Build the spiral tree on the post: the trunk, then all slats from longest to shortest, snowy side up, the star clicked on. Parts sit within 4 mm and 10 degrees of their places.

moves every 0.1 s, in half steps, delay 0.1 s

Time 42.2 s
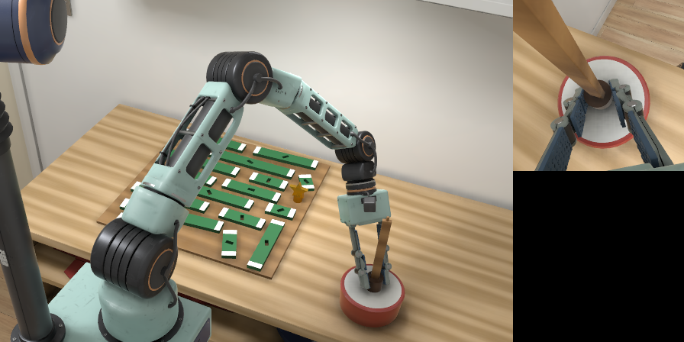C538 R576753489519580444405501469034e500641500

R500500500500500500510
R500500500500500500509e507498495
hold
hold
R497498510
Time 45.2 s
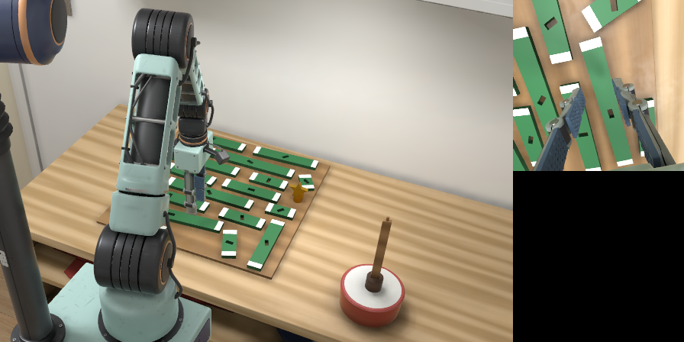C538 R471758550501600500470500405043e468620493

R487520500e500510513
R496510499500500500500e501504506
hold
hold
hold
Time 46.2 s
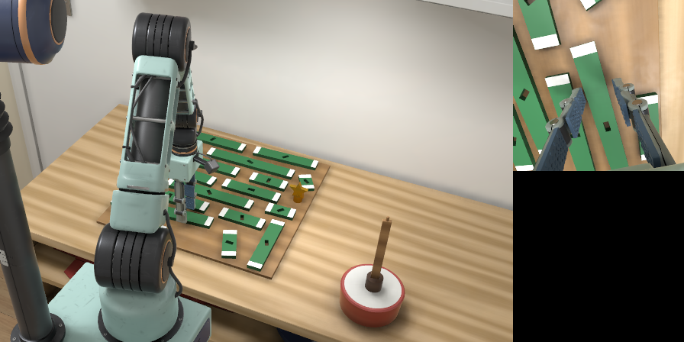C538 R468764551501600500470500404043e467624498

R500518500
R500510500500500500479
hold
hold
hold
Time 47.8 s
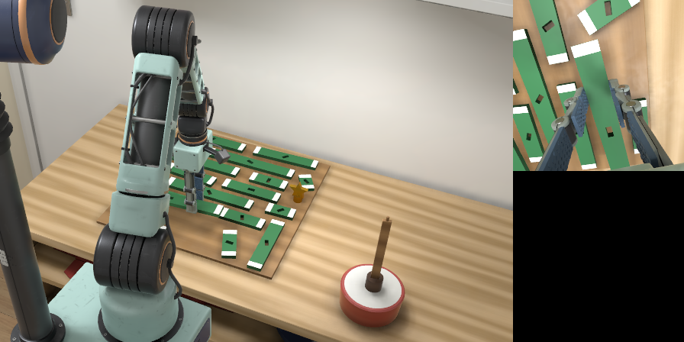C538 R478748545501600500471501404032e471613483

R568436458
R571438458498498499500
R571438458498498499500
R573440456498498499500
R575444456500498500500
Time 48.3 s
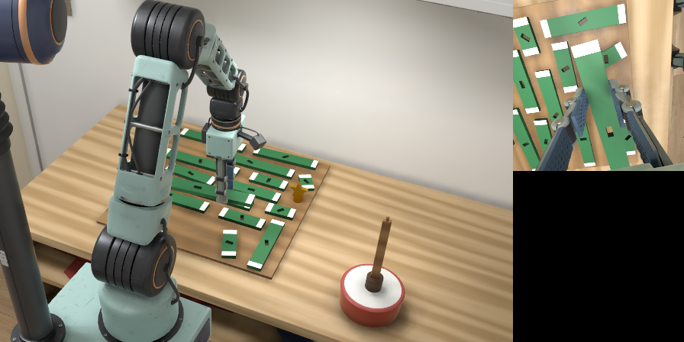C538 R499729532500600500473500404032e474605467

R577446454500498500500
R578448456498498499500
R578448456498498499500
R577452454
R581452453498498499500
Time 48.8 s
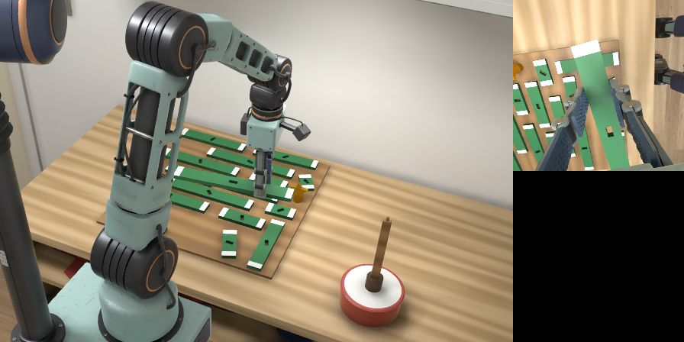C538 R519716521500600500475500403032e475602456

R581456453
R582458451500498500500
R583460449500498500500
R585464451500498500500
R584468452498498499500
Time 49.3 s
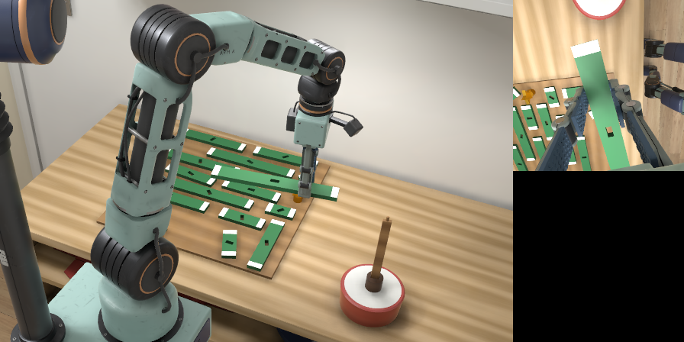C538 R541704507500600500477500403032e479602453

R585472451498498499500
R586474449498498499500
R587480448500498500500
R589486446501498498500e548516498
R587494448501498498500
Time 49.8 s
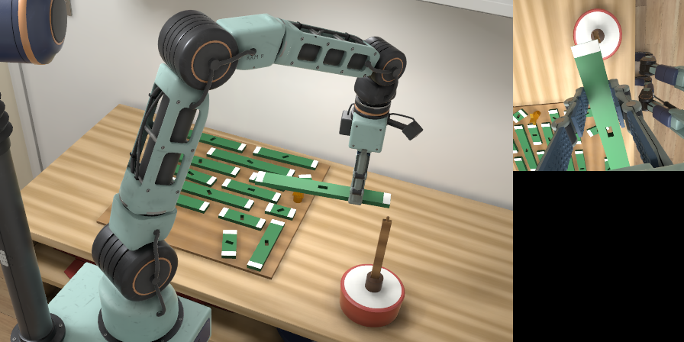C538 R567696491500600500479500402032e490606454

R585502451
R577512454498498499500
R563518461
R546518473
R527514483
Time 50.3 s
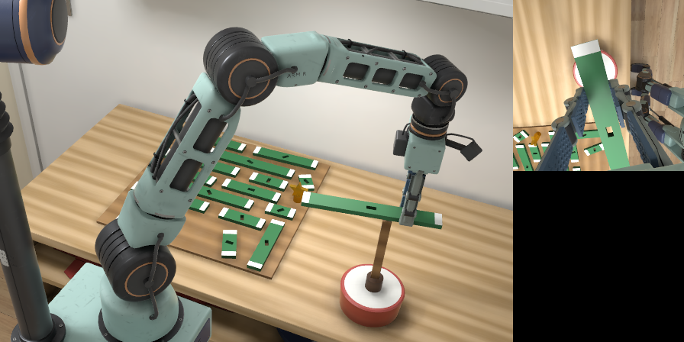C538 R585699480499600499481499402032e503612455

R512508492
hold
hold
hold
R510502513500502500500
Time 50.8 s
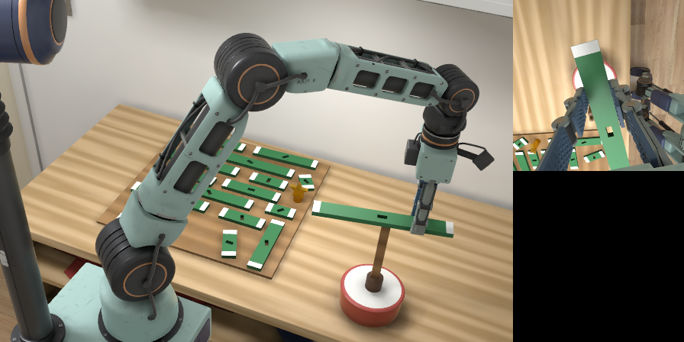C538 R588701479500600499481499402032e504613455

R520504527498502499500
R523508529
R518510522
R510512510
R505514504
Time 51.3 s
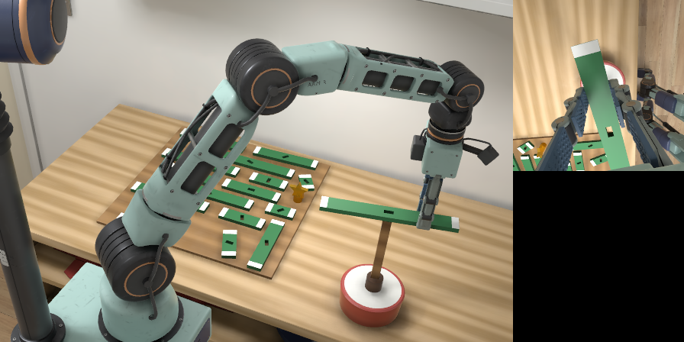C538 R592703484501600498480499402032e509617459

R500514500
R500514500
R500514500
R500514500
R500508500
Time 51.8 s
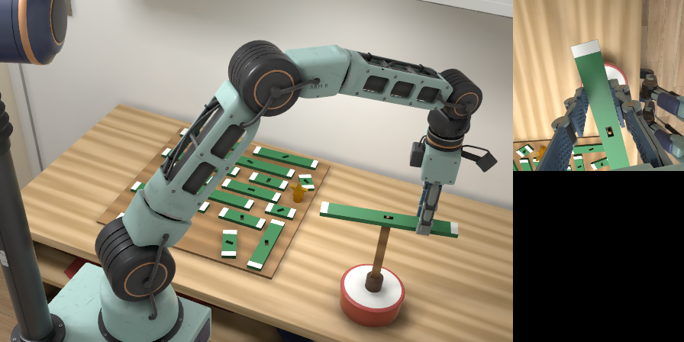C538 R592707485501600499480499402032e510617459

R500502500
hold
hold
R500516500
R500536500502500501500
R500558500
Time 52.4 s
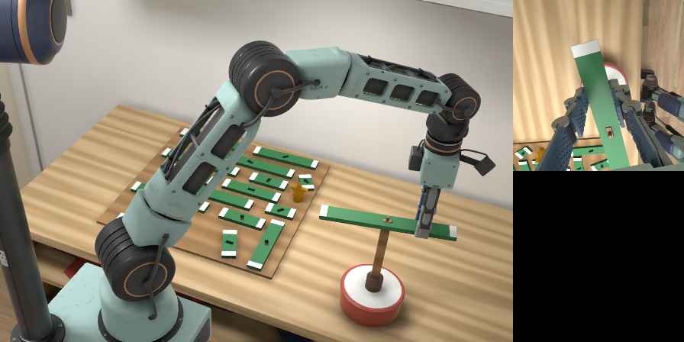C538 R592712485500600499480499402032e510618460

R500574500
R500582500
R500582500
R500580500
R500578500
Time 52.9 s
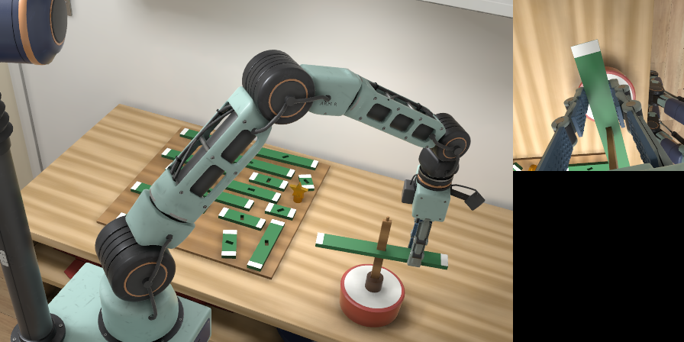C538 R592733484500600499480499402032e516624463

R500568500
R500556500
R500540500
R499524502
R500510500
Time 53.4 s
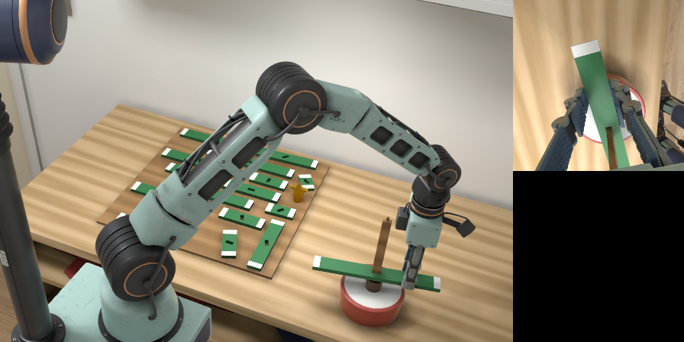C538 R592747485500600499480499402032e521629465

R500502500
hold
hold
R500502500500500497500
R499502502498500496500
R499502502498500496500
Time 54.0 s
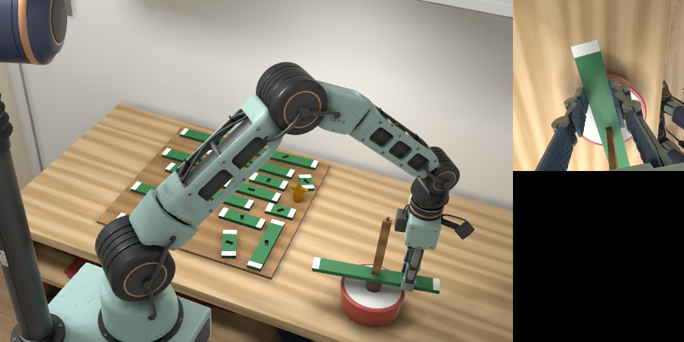C538 R592747485501600499480499402032e520628465

hold
hold
R500504500500500497500
R498504499498500496500
hold
hold
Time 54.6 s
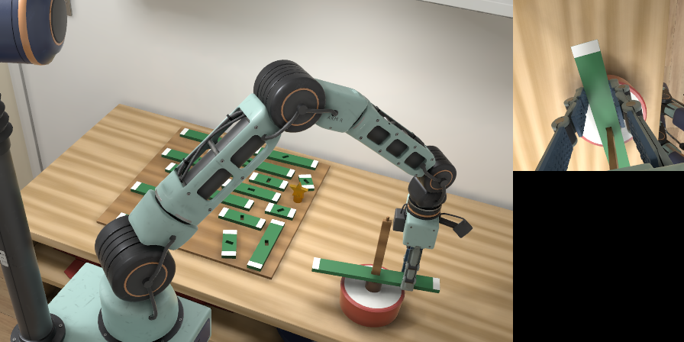C538 R592746485503600498480499402032e519628465

R500506500
hold
hold
R500504500500500497500
hold
hold
